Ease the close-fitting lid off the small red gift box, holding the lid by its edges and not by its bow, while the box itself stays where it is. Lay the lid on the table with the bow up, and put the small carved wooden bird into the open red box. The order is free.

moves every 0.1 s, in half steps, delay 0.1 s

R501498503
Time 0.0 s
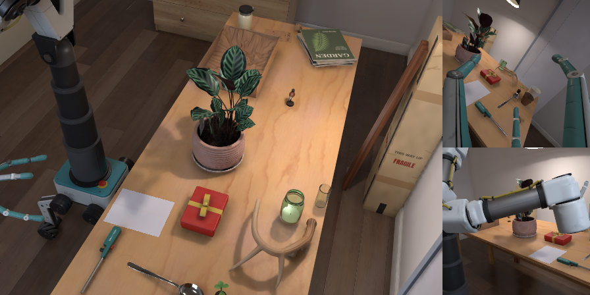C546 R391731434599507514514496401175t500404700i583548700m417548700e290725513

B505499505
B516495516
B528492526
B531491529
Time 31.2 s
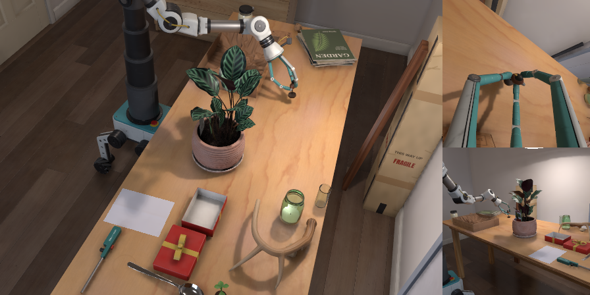C546 R588792626557573463461484409021t500483699i515508699m485509699e458735657

R406482471499488502500
R389480465497486501500e394560469
R382480463497484501500e388554463
R378480461497484503500e386546458
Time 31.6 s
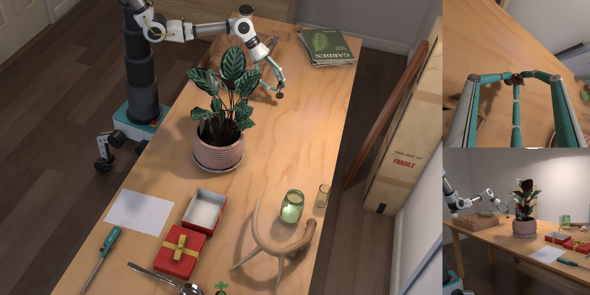C546 R570789619559574467470483406021t500483699i515508699m485509699e437748652

R378480461499484504500e387538458
R377480463499484504500e388530457
R377482463499484504500e385522453
R379482464497484503500
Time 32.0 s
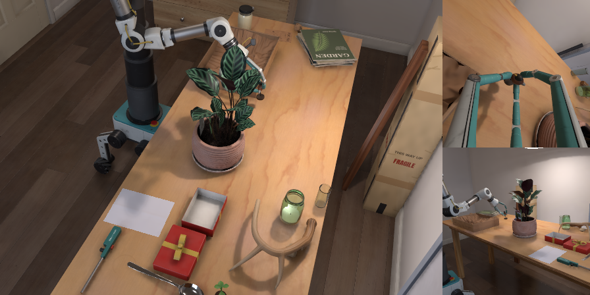C546 R551787613561574472479482404021t500483699i515508699m485509699e422753646

R380484462497484503500
R380484462499484504500
R378486461499482502500t500503499i493498498m506498498e376490442
R378486461499482502500t500502500i495499499m505499499e371480438
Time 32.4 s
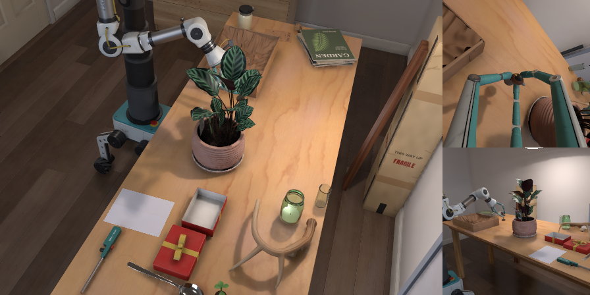C546 R530784607562575477488480403021t500483699i515508699m485509699e401754638

R378488461499484504500e369470437
R377486463499484504500
R379488464499484504500t500502499i494497498
R384488463499484502500
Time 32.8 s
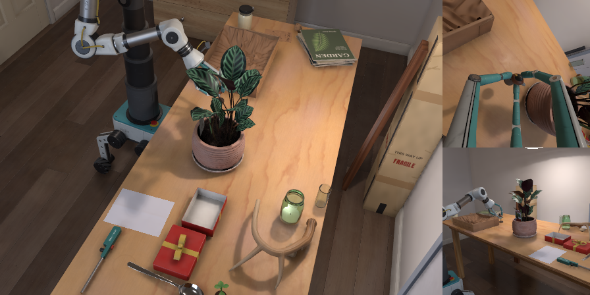C546 R508782600563576483499480402022t500483699i515509699m485509699e379750628

R387490465499484504500
R397492468497486503500
R408492472497486501500
R419494476499488502500
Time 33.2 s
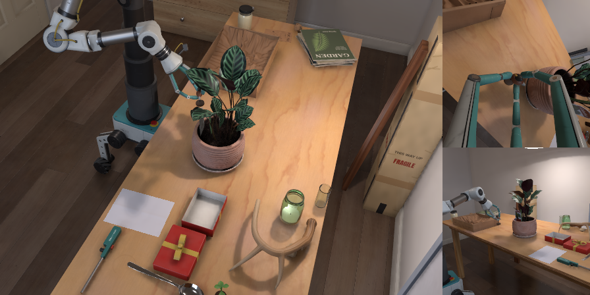C546 R487781593563577489509479403022t500483699i515509699m485509699e353736619

R433494481499490502500e428436470
R457496489e454456480
hold
R496498501m506499498
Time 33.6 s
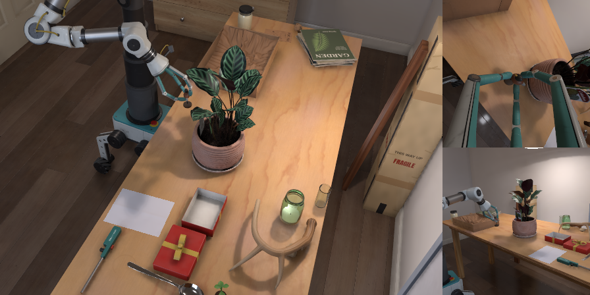C546 R478781590563577492514479403022t500483699i515509699m485509699e344729616

hold
hold
hold
hold
R503500503
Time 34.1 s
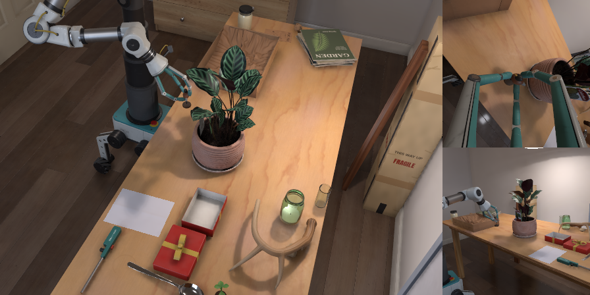C546 R478781590563577492514478403022t500483699i515509699m485509699e343728615

hold
hold
hold
hold
B501495500
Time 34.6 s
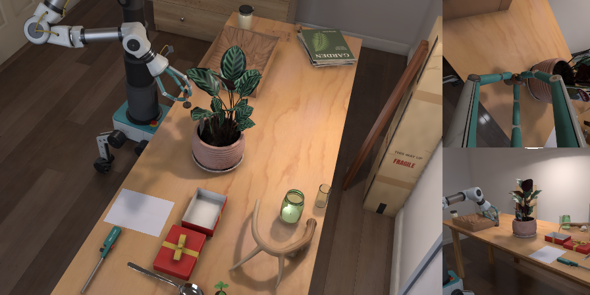C546 R478781590563577492514478403022t500483699i515509699m485509699e343729615

B502487500
B503476500
B505466500
B506457500
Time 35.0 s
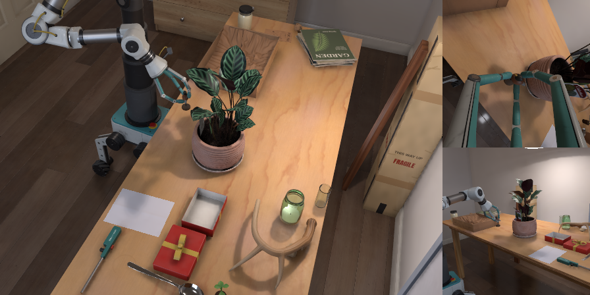C546 R477780585563577491514478403022t500483699i515509699m485509699e342728610

B507450499
Rt500501500 B508445499
B509441500
R500498500 B509438500
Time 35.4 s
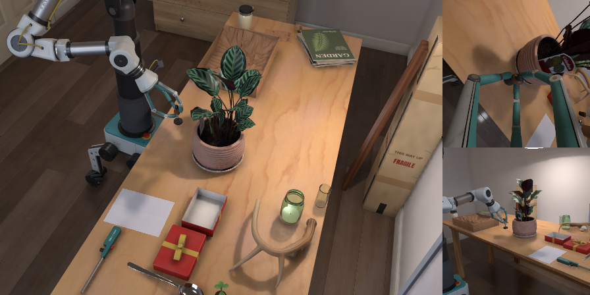C546 R470781563563577492514478403022t500483699i515509699m485509699e336728590

B510436500
B510436499
B509438499
B508441500
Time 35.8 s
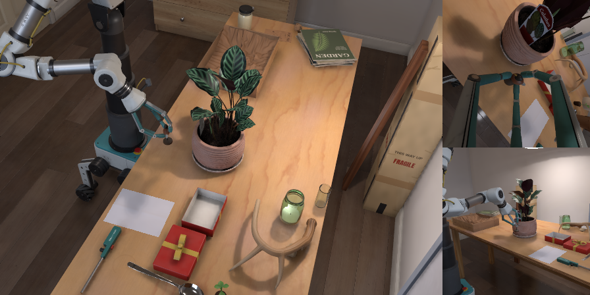C546 R462781536563577492514479403022t500483699i515509699m485509699e328728564

B508446500
B507452500
B506460500
B505469500
